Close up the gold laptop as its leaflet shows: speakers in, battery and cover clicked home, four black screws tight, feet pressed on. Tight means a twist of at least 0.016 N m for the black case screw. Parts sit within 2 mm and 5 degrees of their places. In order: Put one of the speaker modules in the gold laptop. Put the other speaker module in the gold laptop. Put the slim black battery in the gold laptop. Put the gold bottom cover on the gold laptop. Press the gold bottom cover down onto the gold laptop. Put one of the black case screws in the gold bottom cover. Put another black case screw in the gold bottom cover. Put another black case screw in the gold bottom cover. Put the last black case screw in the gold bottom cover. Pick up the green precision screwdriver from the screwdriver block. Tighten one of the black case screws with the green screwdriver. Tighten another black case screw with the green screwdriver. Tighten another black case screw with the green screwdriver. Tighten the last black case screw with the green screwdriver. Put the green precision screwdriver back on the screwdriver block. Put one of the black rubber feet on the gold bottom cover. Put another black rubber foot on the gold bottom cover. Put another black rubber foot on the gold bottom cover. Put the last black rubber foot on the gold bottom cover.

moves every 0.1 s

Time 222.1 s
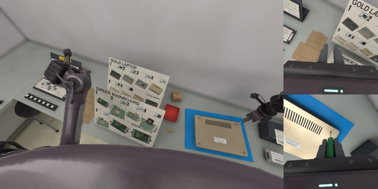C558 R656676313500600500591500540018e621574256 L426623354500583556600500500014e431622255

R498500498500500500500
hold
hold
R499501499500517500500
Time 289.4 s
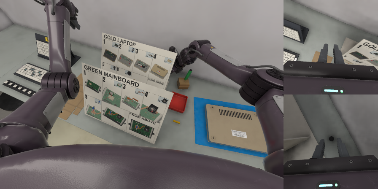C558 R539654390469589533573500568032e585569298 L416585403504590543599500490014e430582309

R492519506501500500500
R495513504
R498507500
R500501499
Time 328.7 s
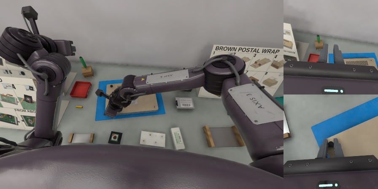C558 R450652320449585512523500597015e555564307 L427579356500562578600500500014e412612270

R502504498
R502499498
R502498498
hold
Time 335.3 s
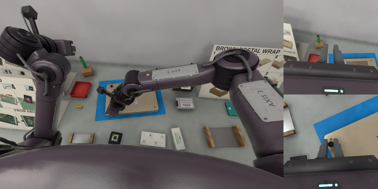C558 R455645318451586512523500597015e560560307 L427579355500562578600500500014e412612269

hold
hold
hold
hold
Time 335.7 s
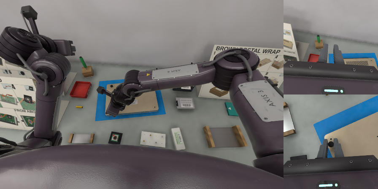C558 R455645318451586512523500597015e560560307 L427579355500562578600500500014e412612269

R497505500
R493510501
R491512501
R492511501
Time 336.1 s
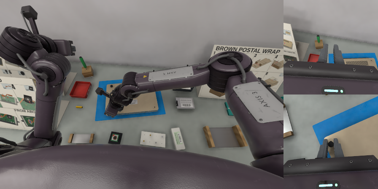C558 R452649319451586512523500597015e557562307 L427579355500562578600500500014e412612269

R496506500
R500501500
hold
hold
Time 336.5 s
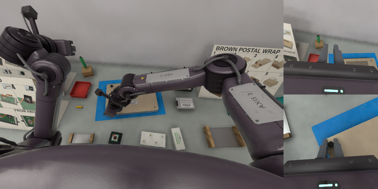C558 R451651319451586512523500597015e555563306 L427579355500562578600500500014e412612269

hold
hold
hold
R501500499
R501501499
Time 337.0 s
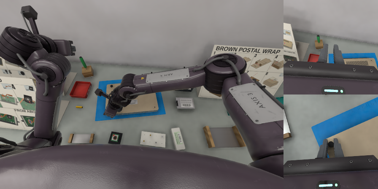C558 R451651319451586512523500597015e555563306 L427579355500562578600500500014e412612269

R501503499
R500505499
R501506499
R501508499
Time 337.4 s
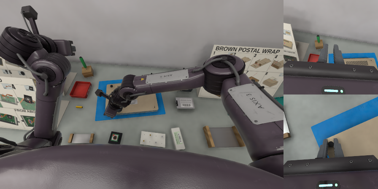C558 R450652319450586512523500597015e555564307 L427579356500562578600500500014e412612270

hold
hold
hold
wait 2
R501503499
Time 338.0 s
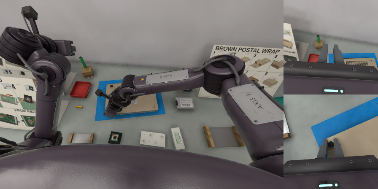C558 R450652319450586512523500597015e554564307 L427579356500562578600500500014e412612270

R501499499
R501498499
hold
hold
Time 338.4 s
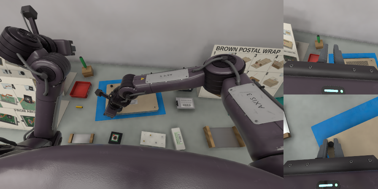C558 R451652319451586512523500597015e555564306 L427579355500562578600500500014e412612269

hold
R501499499
hold
R501499499
R501495499
R501492499
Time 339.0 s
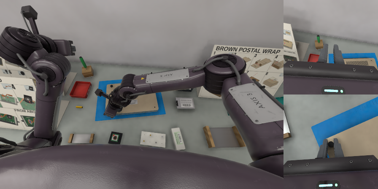C558 R451651319451586512523500597015e555563306 L427579355500562578600500500014e412612269

R501494499
R501498499
R501503499
R501506499
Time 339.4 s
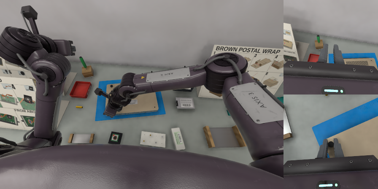C558 R451651319451586512523500597015e555563307 L427579355500562578600500500014e412612269

R500507499
R500506499
R501507499
R501509499
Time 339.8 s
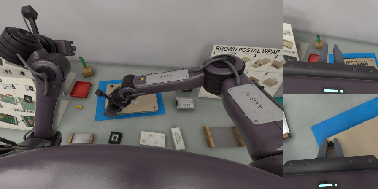C558 R450652319450586512523500597015e555564307 L427579355500562578600500500014e412612270

hold
hold
hold
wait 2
R502504499
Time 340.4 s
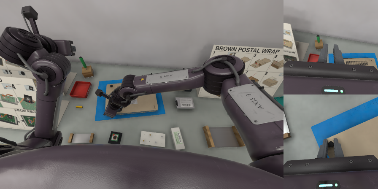C558 R450652320450586512523500597015e554564307 L427579356500562578600500500014e412612270

R502499499
R501498499
hold
hold
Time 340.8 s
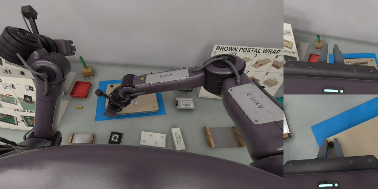C558 R451652319451586512523500597015e555564306 L427579355500562578600500500014e412612269

hold
R501499499
hold
R501499499
R501495499
R501492499
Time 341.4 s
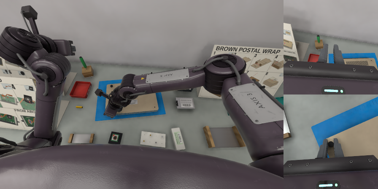C558 R451651319451586512523500597015e555563306 L427579355500562578600500500014e412612269

R501494499
R501498499
R501503499
R501506499
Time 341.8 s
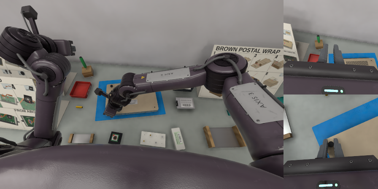C558 R451650319451586512523500597015e555563307 L427579355500562578600500500014e412612269

R500507499
R500507499
R501508499
R501510499
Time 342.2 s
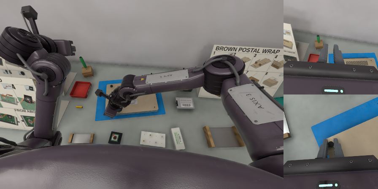C558 R450652319450586512523500597015e555564307 L427579356500562578600500500014e412612270

R502511499
hold
hold
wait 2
R502505499
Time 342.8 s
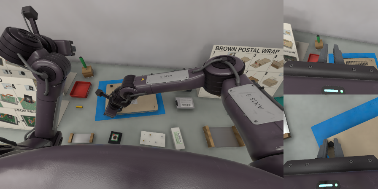C558 R450652320449585512523500597015e555565307 L427579356500562578600500500014e412612270

R502499499
R501498499
hold
hold
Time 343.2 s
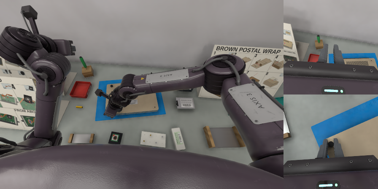C558 R451652319451586512523500597015e555564306 L427579355500562578600500500014e412612269

hold
hold
hold
R501495499
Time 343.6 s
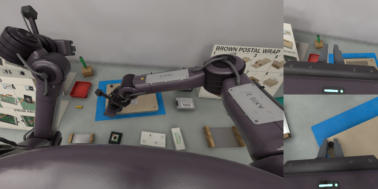C558 R451652319451586512523500597015e555564306 L427579355500562578600500500014e412612269

R501492499
R501494498
hold
R501502500
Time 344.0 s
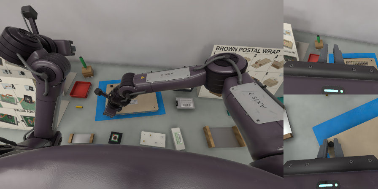C558 R451650319451586512523500597015e555563307 L427579355500562578600500500014e412612269

R501506500
R501508499
R501508498
R501509499
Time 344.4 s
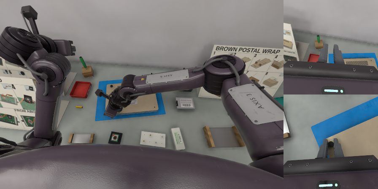C558 R451652319450586512523500597015e555564307 L427579355500562578600500500014e412612269

R501512499
hold
hold
hold
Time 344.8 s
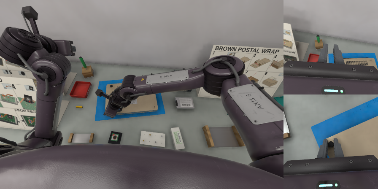C558 R450652320449585512523500597015e554565307 L427579356500562578600500500014e412612270

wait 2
R501509499
R501505499
R501502498
R501499498
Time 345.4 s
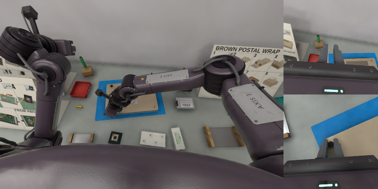C558 R451652319450586512523500597015e555564307 L427579356500562578600500500014e412612270

R501498498
hold
hold
R501499499
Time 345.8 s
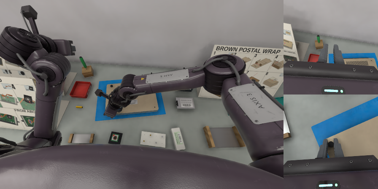C558 R451652319451586512523500597015e555564306 L427579355500562578600500500014e412612269

hold
hold
R501493499
R501488499
R501491499
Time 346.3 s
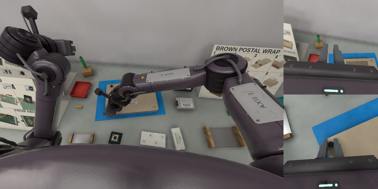C558 R451649319450586512523500597015e556563307 L427579355500562578600500500014e412612269

hold
hold
R509493497
R515488495
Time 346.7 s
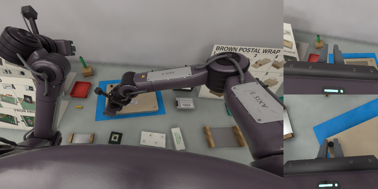C558 R452648318451586512523500597015e557561307 L427579355500562578600500500014e412612269

R511491497
R504496499
hold
hold
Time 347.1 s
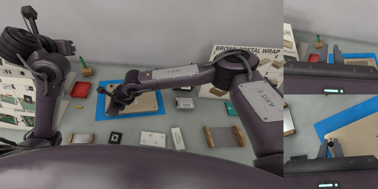C558 R455645318451586512523500597015e560560307 L427579355500562578600500500014e412612269

hold
hold
R497505499
R493511501
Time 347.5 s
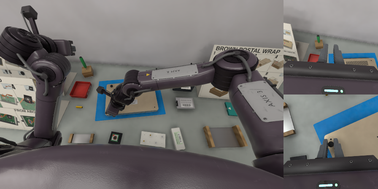C558 R454646318451586512523500597015e559561307 L427579355500562578600500500014e412612269

R491512501
R493511501
R497507500
hold
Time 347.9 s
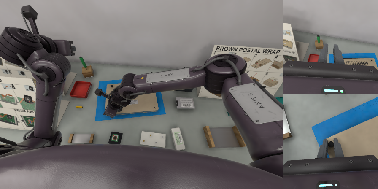C558 R451651319451586512523500597015e555564306 L427579355500562578600500500014e412612269

hold
hold
R500499499
hold
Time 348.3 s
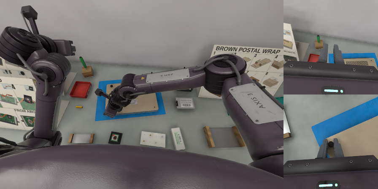C558 R451651319451586512523500597015e555564306 L427579355500562578600500500014e412612269

hold
hold
R501500499
R501501499
R500503499
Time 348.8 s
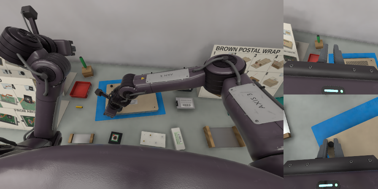C558 R451652319451586512523500597015e555564306 L427579355500562578600500500014e412612269

R500505499
R501506499
R501508499
R501508499500501499500
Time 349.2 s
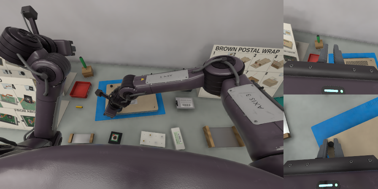C558 R450652319450586512523500597015e554565307 L427579356500562578600500500014e412612270

hold
hold
hold
hold
R501503499
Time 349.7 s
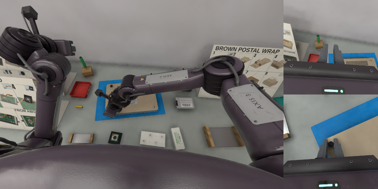C558 R450652319450586513524500597015e554565307 L427579356500562578600500500014e412612270

R501499499
R501498499
hold
hold
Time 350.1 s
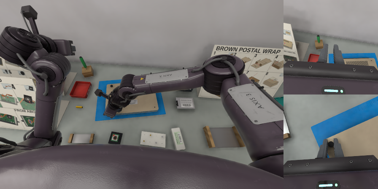C558 R451652319451586512524500597015e555564306 L427579355500562578600500500014e412612269

hold
R501499499
hold
R501499499
R501495499
R501492499
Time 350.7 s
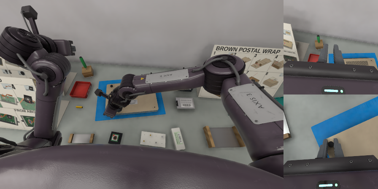C558 R451651319451586512524500597015e555564306 L427579355500562578600500500014e412612269

R501494499
R501498499
R501503499
R501506499
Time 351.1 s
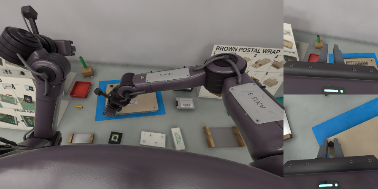C558 R451650319451586512524500597015e555563306 L427579355500562578600500500014e412612269

R501507499
R501507499
R501507499
R501509499
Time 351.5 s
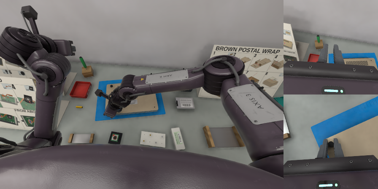C558 R450652319450586513524500597015e555565307 L427579355500562578600500500014e412612270

hold
R501510499
hold
hold
R501504499
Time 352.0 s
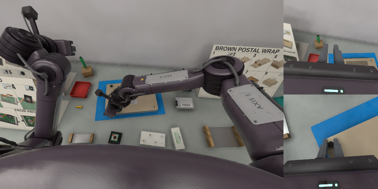C558 R450652320450586513524500597015e554565307 L427579356500562578600500500014e412612270

R501499499
R501498499
hold
hold
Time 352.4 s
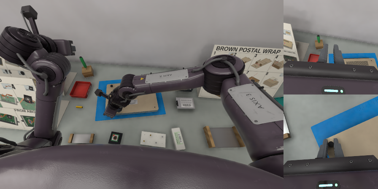C558 R451652319451586512524500597015e555564306 L427579355500562578600500500014e412612269

hold
hold
hold
R501495499
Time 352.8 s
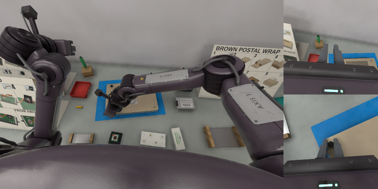C558 R451652319451586512524500597015e555564306 L427579355500562578600500500014e412612269

R501492499
R501494498
hold
R501503499
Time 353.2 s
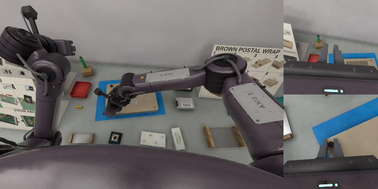C558 R451650319451586512524500597015e555563306 L427579355500562578600500500014e412612269

R501506500
R501507499
R501507499
R501508499
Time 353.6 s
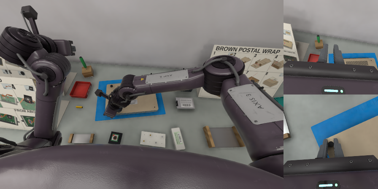C558 R451652319451586512524500597015e555565306 L427579355500562578600500500014e412612269

R501510499
R501511499
hold
hold
hold
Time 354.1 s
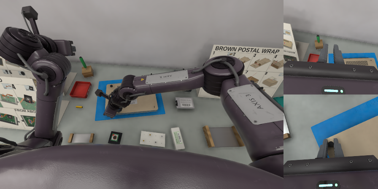C558 R450652320450586513524500597015e554565307 L427579356500562578600500500014e412612270

hold
R501505499
R501499499
R501498499
hold
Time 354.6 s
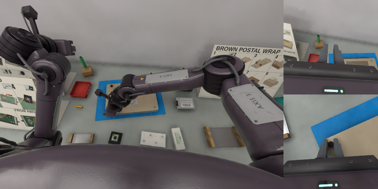C558 R451652319451586512524500597015e555564306 L427579356500562578600500500014e412612269

hold
hold
hold
hold
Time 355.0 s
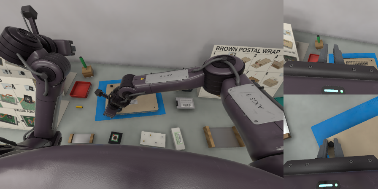C558 R451652319451586512524500597015e555564306 L427579355500562578600500500014e412612269

R501495499
R501492499
R501494499
hold
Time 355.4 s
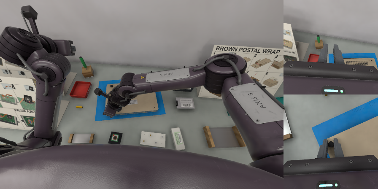C558 R451650319451586512524500597015e555563306 L427579355500562578600500500014e412612269

R501503499
R501506499
R501508499
R501508499
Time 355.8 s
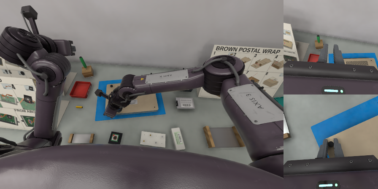C558 R451652319451586512524500597015e555564306 L427579355500562578600500500014e412612269

R501508499
R501512499
hold
hold
